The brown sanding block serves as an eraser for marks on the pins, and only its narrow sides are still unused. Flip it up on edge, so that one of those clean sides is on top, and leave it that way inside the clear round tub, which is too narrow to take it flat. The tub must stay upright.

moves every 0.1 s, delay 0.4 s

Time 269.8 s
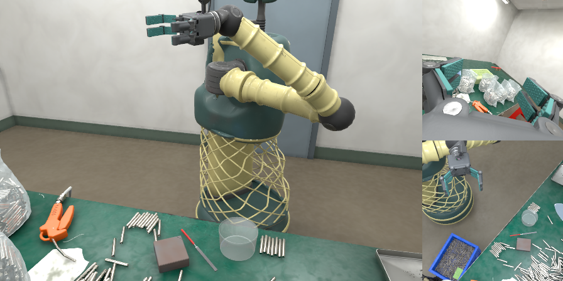C524 R471515447422506438438492578112e610586493

hold
R500506495501498500500
R500517487502495499500
R500527482503491498500
R501531480505487497500e494505494
R502533480507484497500e490502490
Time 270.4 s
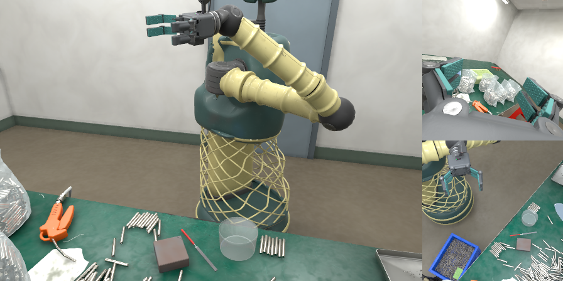C524 R471516446422506438438491578112e610586493

R501537480507482497500e488500488
R501540480507482496500e487500487
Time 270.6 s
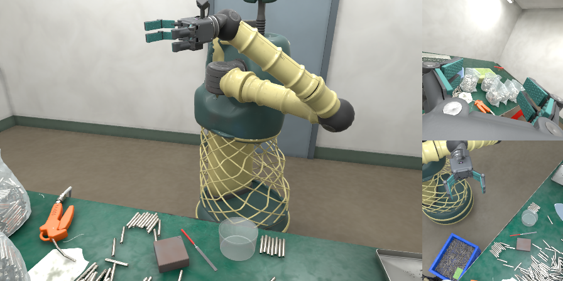C524 R471520443425508434434491574112e610587493

R501541481507482496500e484501485
R501543480507482496500
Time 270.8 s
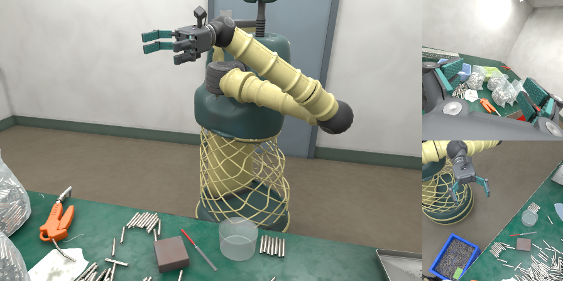C524 R471528438432513427426489567112e609588492

R501546479507481496468
R501546480508482496500
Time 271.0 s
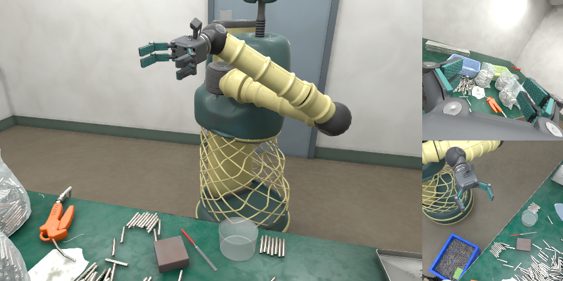C524 R471538433446520418416488553112e605589488

R501548481508482496500e478507482
R502548481507482496500e475510482
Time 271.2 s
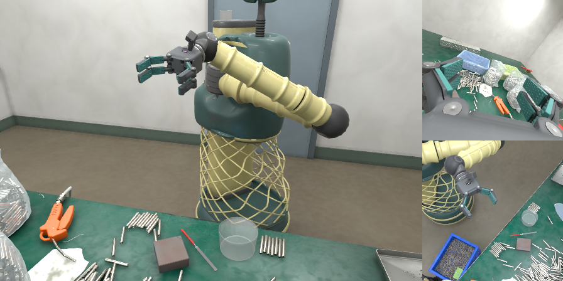C524 R471545430454524414411487544112e604590487

R502549480507482496500
R502548481507482496500
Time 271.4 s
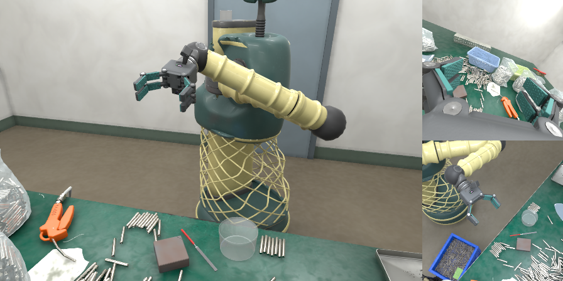C524 R471556425467530410406488531110e600590483

R502548482507482497500
R502548482508482497500
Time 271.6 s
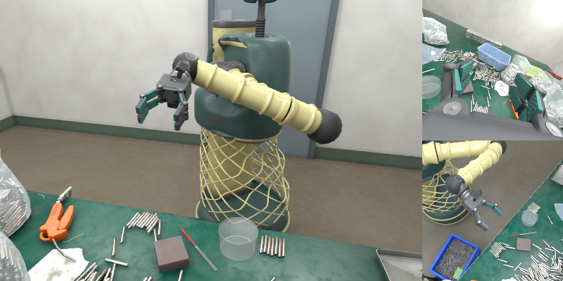C524 R471566421479535409402489518081e595592480

R503547482508482496500
R503547481506484496500
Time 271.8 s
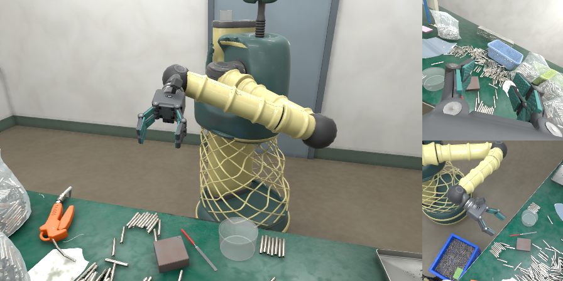C524 R472577416492540409400491505080e591594477

R504548480505487497500
R504544482504492499500
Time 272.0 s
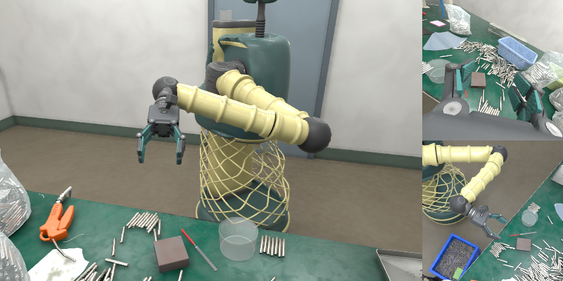C524 R472587412505545411401493491080e585597473

R504535485
R503523491
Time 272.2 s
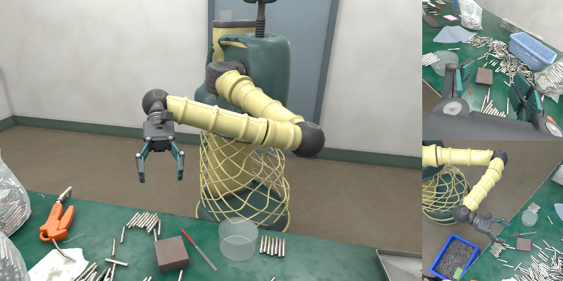C524 R473598408518549415402497478080e580600470

R502513495
R502505498
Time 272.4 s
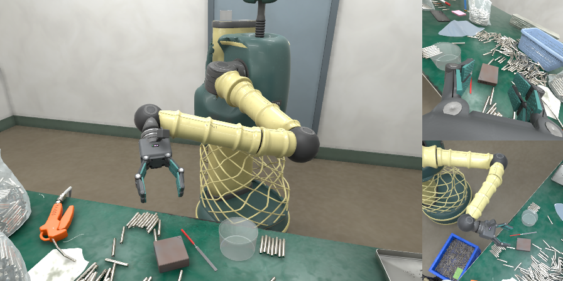C524 R474611403527552419405500469080e575605469

R501502499
hold
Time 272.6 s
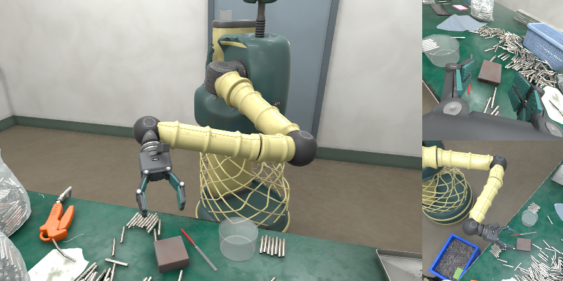C524 R474615400527552419405500468080e575607470

hold
R501500500
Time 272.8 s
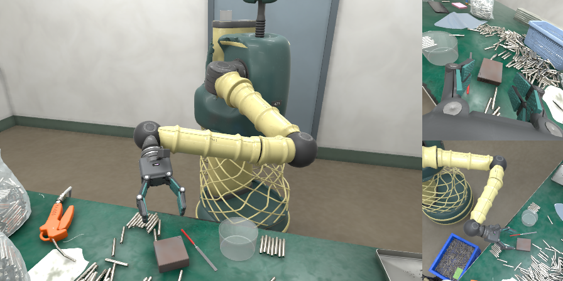C524 R475618400527552419405500468080e575608470

R502506495
R503513489
